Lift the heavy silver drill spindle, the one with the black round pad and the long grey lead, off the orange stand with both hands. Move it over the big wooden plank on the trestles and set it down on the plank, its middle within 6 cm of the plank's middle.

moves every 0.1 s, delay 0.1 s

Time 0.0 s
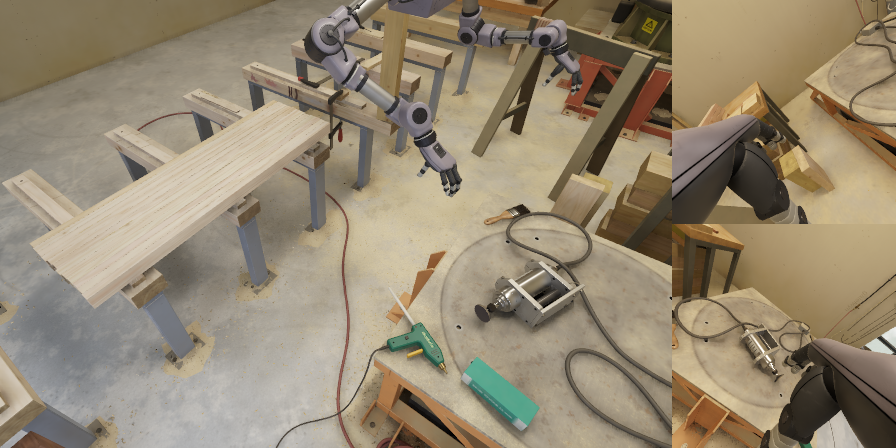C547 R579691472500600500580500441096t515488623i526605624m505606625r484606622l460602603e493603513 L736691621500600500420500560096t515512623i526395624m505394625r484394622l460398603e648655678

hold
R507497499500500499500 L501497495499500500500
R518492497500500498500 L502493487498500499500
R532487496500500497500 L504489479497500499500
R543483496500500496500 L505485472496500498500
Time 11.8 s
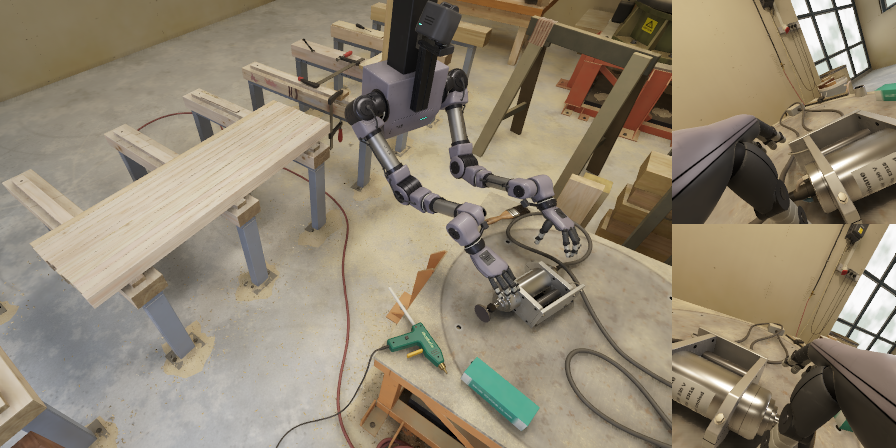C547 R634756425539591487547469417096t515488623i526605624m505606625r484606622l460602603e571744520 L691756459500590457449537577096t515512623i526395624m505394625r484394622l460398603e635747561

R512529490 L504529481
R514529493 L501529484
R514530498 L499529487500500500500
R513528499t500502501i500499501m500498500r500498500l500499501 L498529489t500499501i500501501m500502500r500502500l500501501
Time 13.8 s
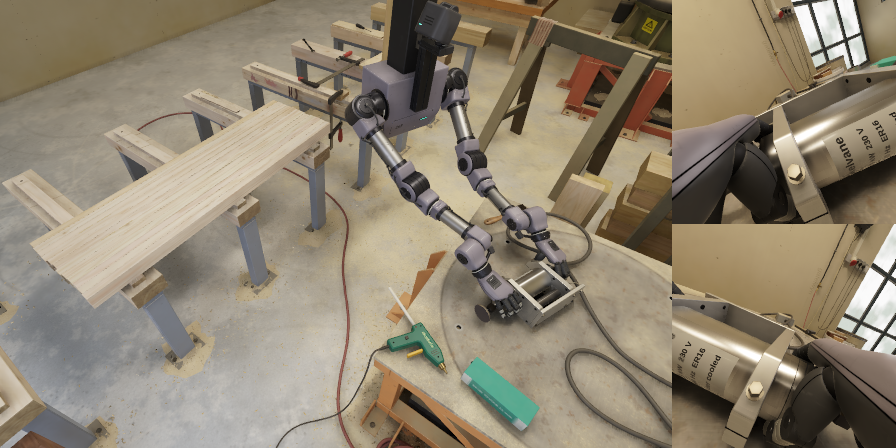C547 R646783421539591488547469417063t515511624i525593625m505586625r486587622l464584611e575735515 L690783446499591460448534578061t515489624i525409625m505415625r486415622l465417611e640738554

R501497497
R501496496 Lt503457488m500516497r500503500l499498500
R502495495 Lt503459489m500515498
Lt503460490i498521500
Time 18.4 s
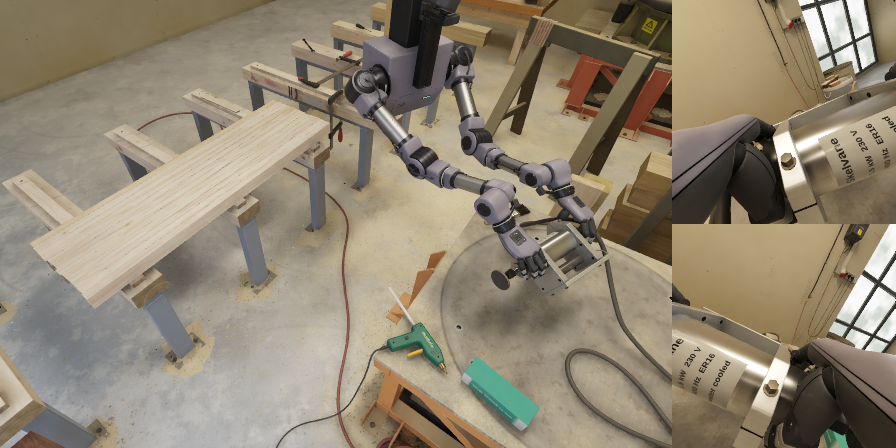C547 R646729422536593489544472415071t510505624i524591626m505591626r485589622l464585610e579708515 L688729446499593462444531577067t510493624i524410626m505412627r486420622l464414610e637711550

R518461500e504476502 L492462485e497477498
R517466500e503479502 L492468485e496479498
hold
L492479486
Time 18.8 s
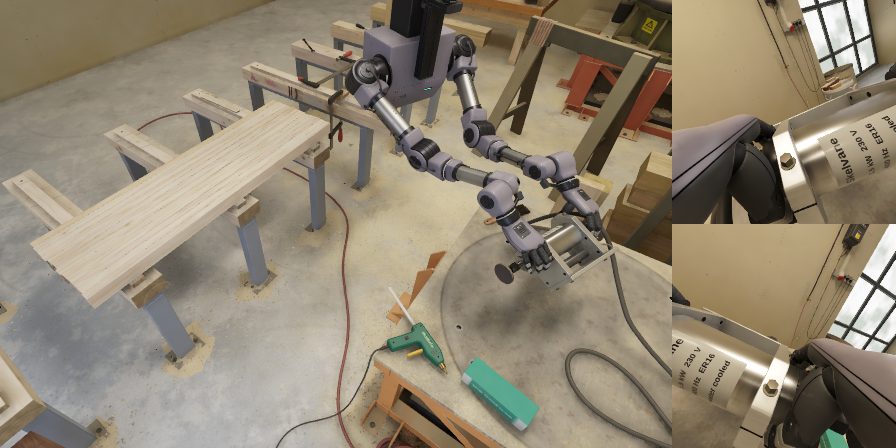C547 R647722422536593488544472415071t510505624i524591626m505591626r485589622l464585610e579700515 L688723446499593462444531577067t510493624i524410625m505412627r486420622l464414610e637702551

hold
hold
hold
hold
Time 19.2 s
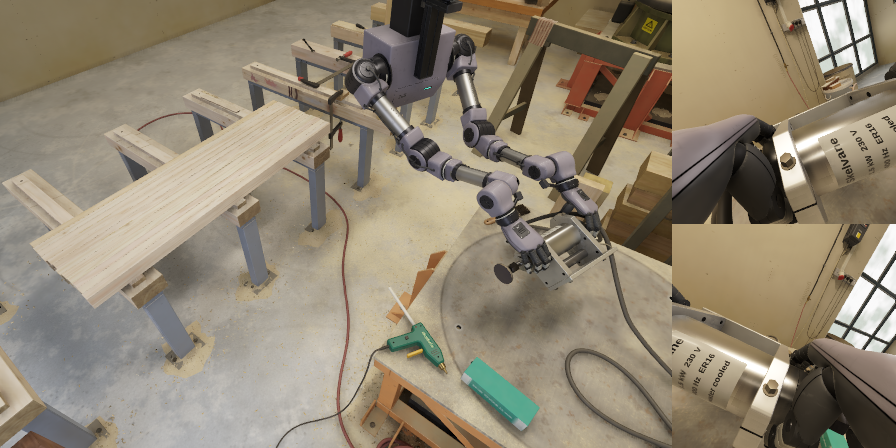C547 R646723422536593489544473415071t510505624i524591626m505591626r485589622l464585610e579699515 L688723446499593462444531577067t510493624i524410625m505412627r486420622l464414610e637702551

hold
hold
hold
B500500494
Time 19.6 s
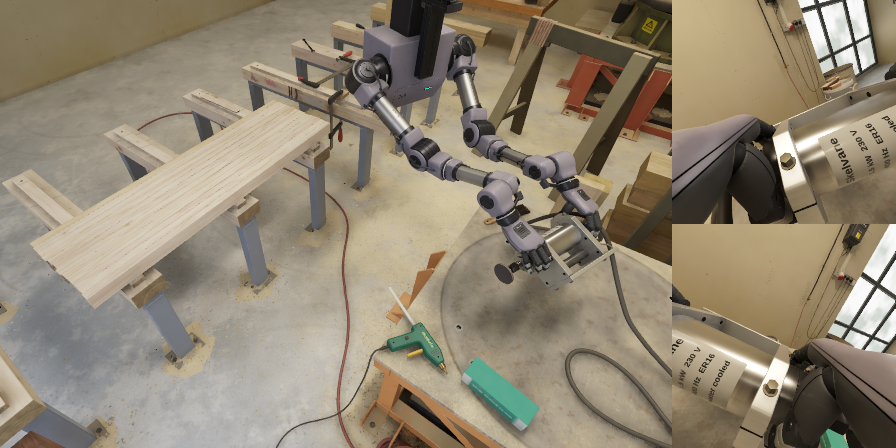C547 R646723422536593489544472415071t510505624i524591626m505591626r485589622l464585610e579699515 L688723446499593462444531577067t510493624i524410625m505412627r486420622l464414610e637702551

B499500484
B499499473
B499498463
B498498453
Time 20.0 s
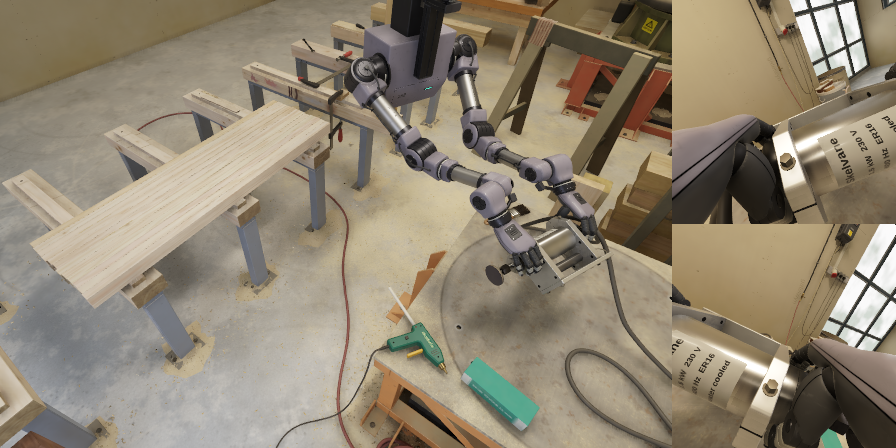C547 R637723419535593487539472412071t511505624i524591626m505591626r485589622l464585610e575699515 L680723441498593463448531580067t510493624i524410625m505412627r486420622l464414610e635702548

B497499444
B497499437
B497498431
B497498426
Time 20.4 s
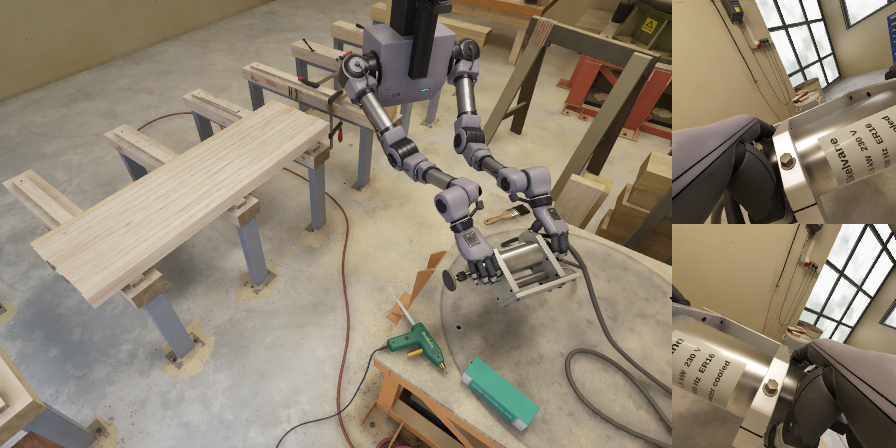C547 R604723410532593481524472407071t511505624i524591626m505591626r485589622l464585610e560699516 L649723424491593463462531587067t510493624i524410625m505412627r486420622l464414610e624702539

B497498420
B497498417
B497497418
B497497418
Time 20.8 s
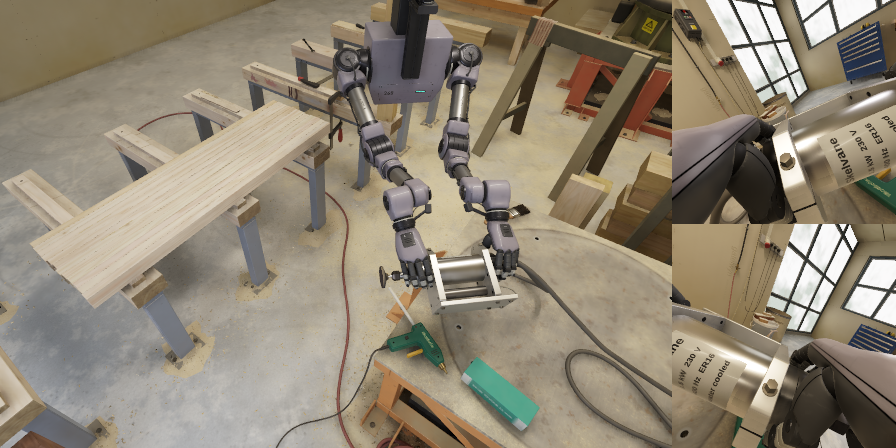C547 R557722408527593474502472404071t511505624i524591626m505591626r485589622l464585610e540699521 L605723411483593466484531594067t510493624i524409625m505411627r486420622l464414610e607702529

B497497418
R515478492 B497497422
B497497428
B497498433
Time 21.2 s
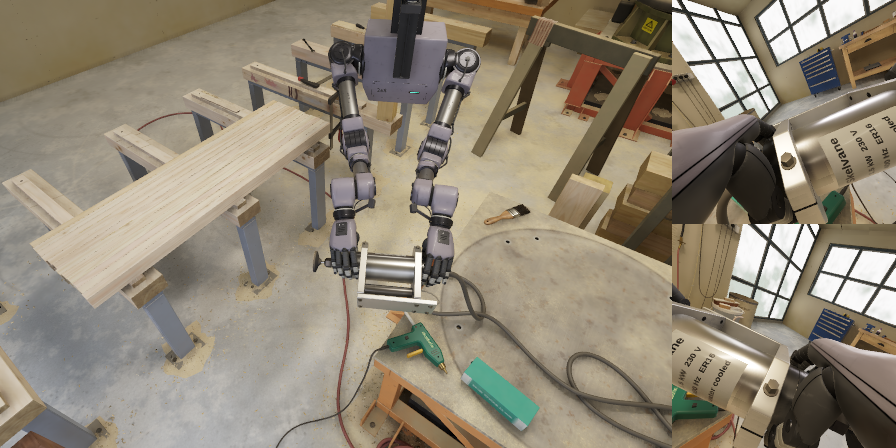C547 R510722417520593468480472406071t510505624i524591626m505591626r485589622l464585610e519699530 L557723409475593471506531595067t510493624i524409626m505411627r486420622l464414610e587702522

B498498440
B499498450
L486479495 B499498459
B499499468
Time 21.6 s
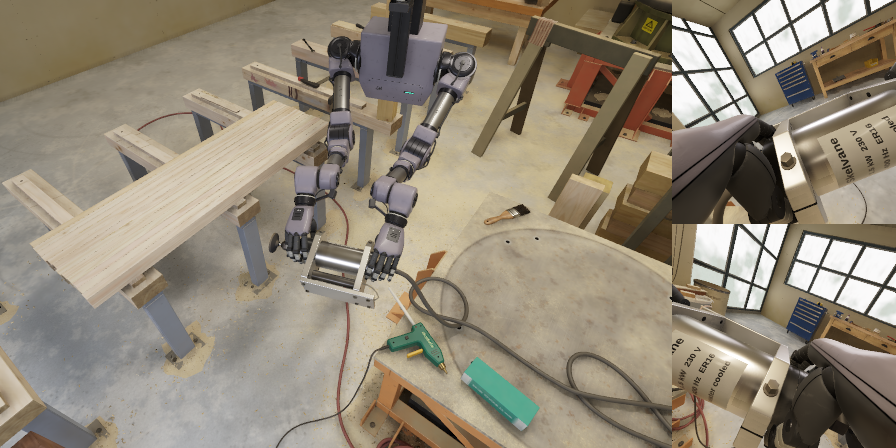C547 R479723430515593465464472411071t510505624i524591626m505591626r485589622l464585610e506699541 L524723414471593476522531593067t510493624i524410626m505412627r486420622l464414610e571702521

B499500478
B499500489
hold
hold
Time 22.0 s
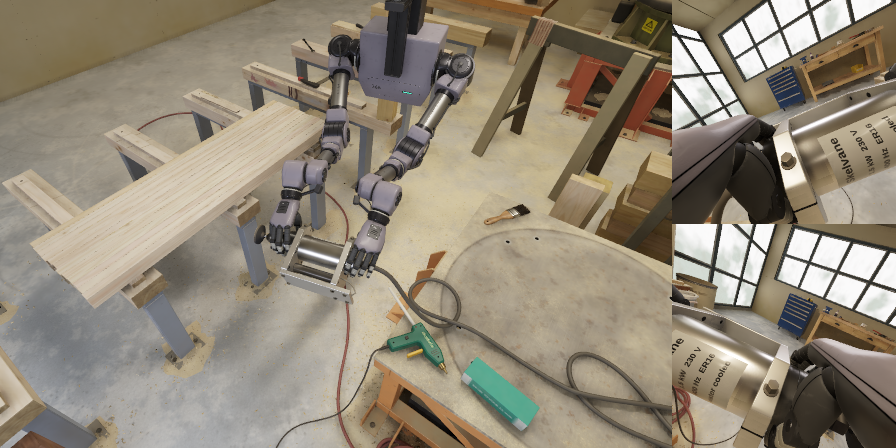C547 R469723435513593465459472413071t510505624i524591626m505591626r485589622l464585610e501699545 L513723417470593477527531591067t510493624i524410626m505412627r486420622l464414610e565702521

hold
hold
hold
hold
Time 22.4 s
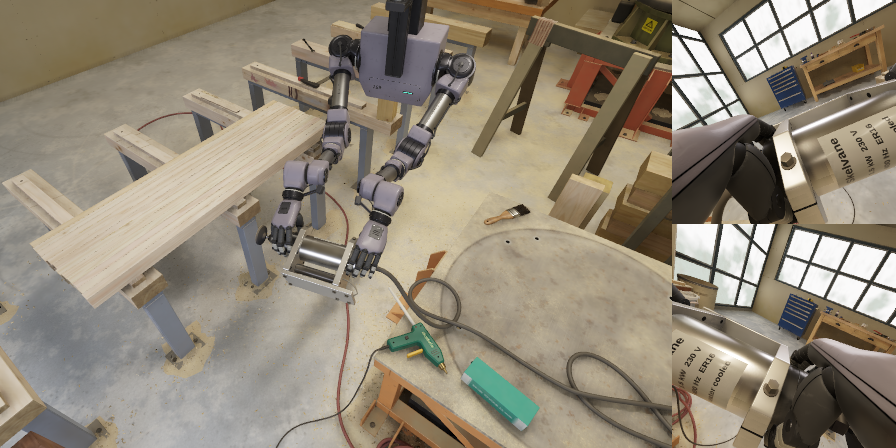C547 R470723434513593465460472413071t510505624i524591626m505591626r485589622l464585610e502699545 L515723416470593477526531591067t510493624i524410626m505411627r486420622l464414610e565702521

hold
hold
hold
B500500497
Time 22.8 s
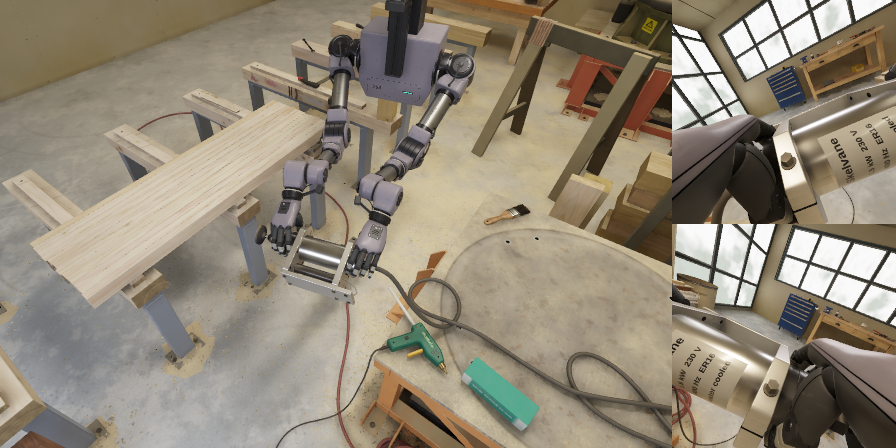C547 R470723435513593465460472413071t510505624i524591626m505591626r485589622l464585610e502699545 L514723417470593477526531591067t510493624i524410626m505411627r486420622l464414610e565702521

B500499489
B500499478
B500499468
B501498459
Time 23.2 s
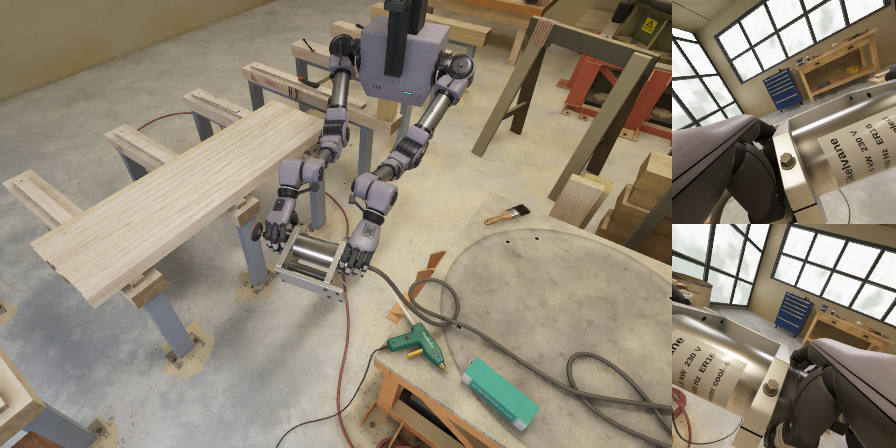C547 R463723438512593464456472415071t511505624i524591626m505591626r485589622l464585610e500699547 L507723419469593478530531590067t510493624i524410626m505411627r486420622l464414610e562702521

B501497449
B501497440
R506477486495495501500 B500497434
B500497429
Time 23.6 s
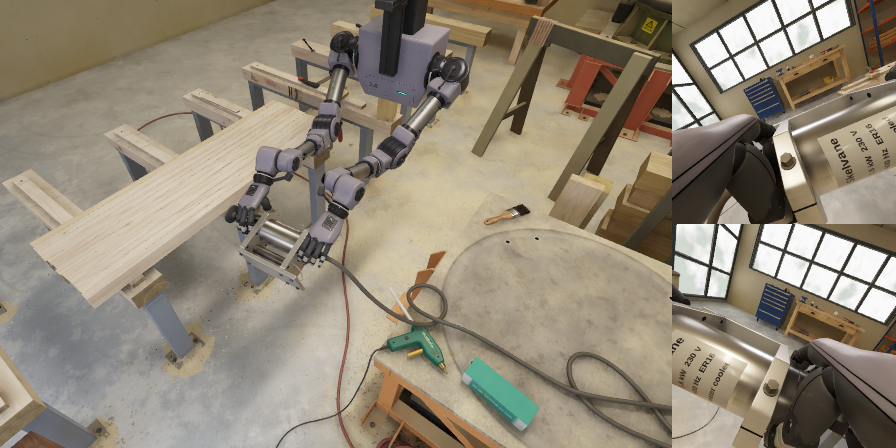C547 R437722456506593463443472422071t511505624i524591626m505591626r485589622l464585610e491699557 L477722430466593484544531585067t510493624i524410626m505411627r486420622l464414610e549702522

B500497423
B501496420
B501496417
B501496417
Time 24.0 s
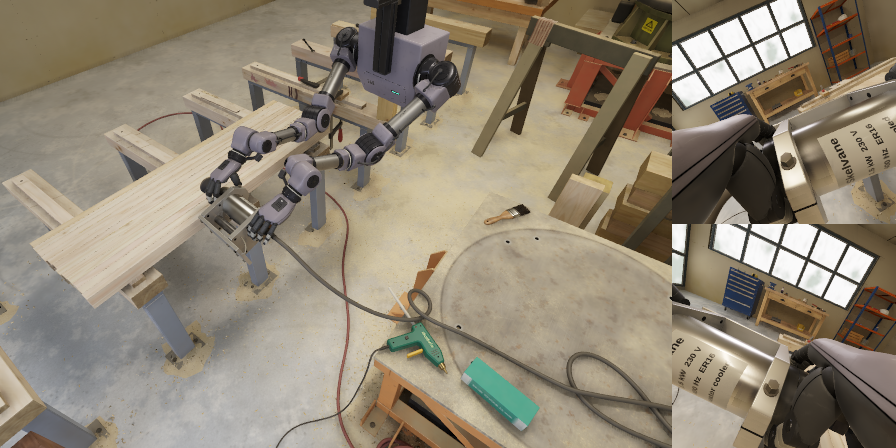C547 R405723489497593462427472437071t510505624i524591626m505591626r485589622l464585610e480699575 L438723455463593492562531572067t510493624i524410626m505411627r486420622l464414610e530702528

B500496417
B500496418
B500497423
B501497427
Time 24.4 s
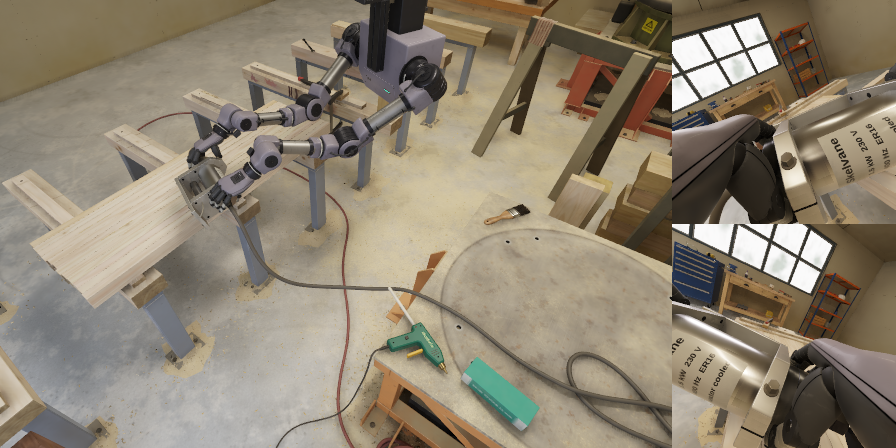C547 R379722532488593464414472456071t510505624i524591626m505591626r485590622l464585610e474699596 L403722490462593501577531556067t510493624i524410626m505412627r486420622l464414610e510702539

Rr500495500 B501497432
B501497439
B500498446
B500498455
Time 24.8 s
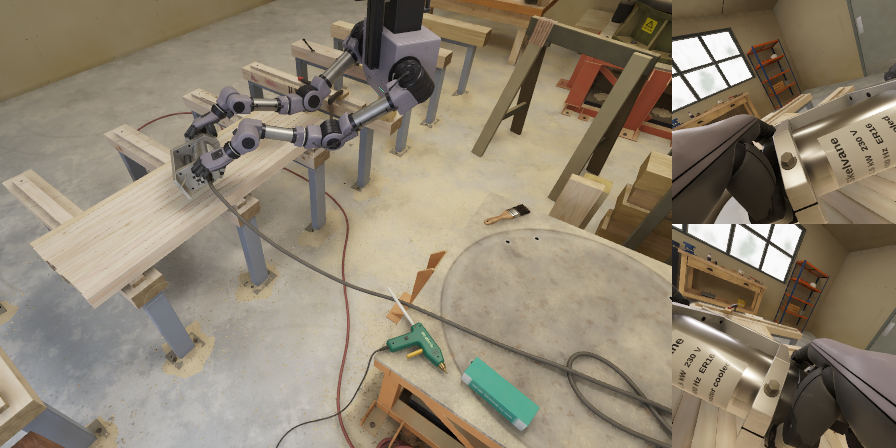C547 R367723569482593467408472474071t510505624i524591626m505591626r485590622l464585610e472699615 L383723523463593508586531540067t510493624i524410626m505412627r486420622l464414610e496702552

B500498464
B501499475
B500499485
hold
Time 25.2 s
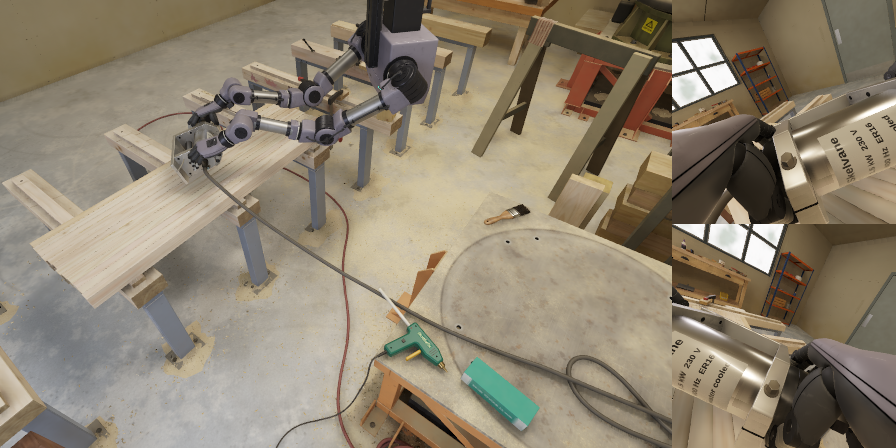C547 R365723588479593469405473482071t509505624i524591626m505591626r485590622l464585610e473699625 L376723542464593511590531532068t511493624i524410626m505412627r486420622l464414610e490702560

hold
hold
hold
hold
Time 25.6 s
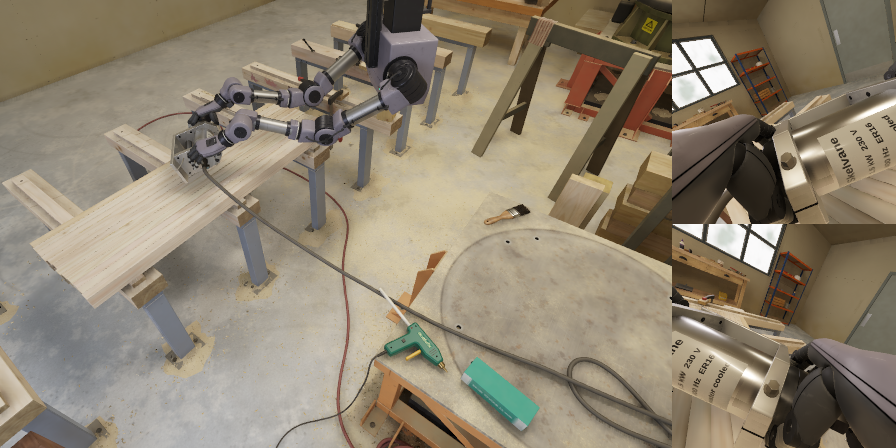C547 R365723588479593469405473483071t510505624i524591626m505591626r485590622l464585610e473699626 L376723541464593511590531531068t511493624i524410626m505412627r486420622l464414610e490702560

hold
hold
hold
hold
